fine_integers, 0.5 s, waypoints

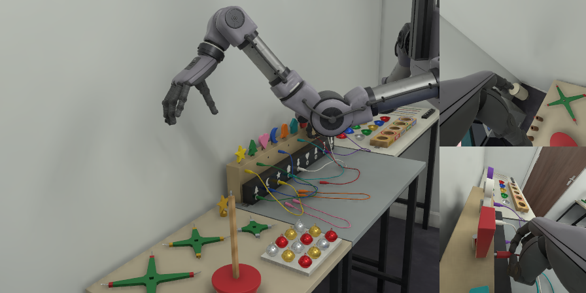R 307 -672 109, 13 -18 -97, -89 -46 -3, 0, tips 14 37 109, 21 51 110, 5 44 66, -12 42 58, -27 39 53. L 693 238 497, -6 9 -99, -86 -51 1, 96, tips 15 12 123, 26 -105 124, 5 -106 125, -16 -106 122, -40 -102 103. Base. Camera 516 1330 806, 10 -94 -34, -99 -8 -6
30716,-67215,10947,25857,-15869,3155,0,1401,3693,10870,2118,5088,11001,500,4400,6562,-1162,4179,5842,-2750,3915,5265,69346,23769,49685,-26886,15235,1464,9600,1503,1199,12309,2592,-10544,12443,500,-10620,12530,-1612,-10633,12168,-3972,-10203,10318,0,0,0

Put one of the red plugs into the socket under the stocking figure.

32690,-68211,11795,25851,-15855,3194,13,1575,4384,10525,2027,4402,10548,500,4381,6552,-1175,4175,5851,-2773,3906,5269,69375,23730,49699,-26890,15238,1456,9600,1500,1195,12309,2592,-10541,12444,500,-10617,12530,-1612,-10633,12168,-3972,-10201,10319,3,-1,2
